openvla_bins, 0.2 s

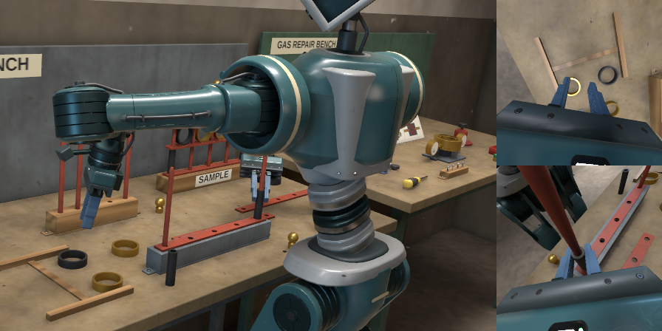R 31 80 1761, -3 78 -62, -99 -10 -7, 20. L -333 110 1403, -32 92 21, -30 -31 90, 34. Base. Camera 700, 12 -95 -29

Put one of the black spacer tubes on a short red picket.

128 128 128 128 128 128 102 128 128 128 128 128 128 80 128 128 128
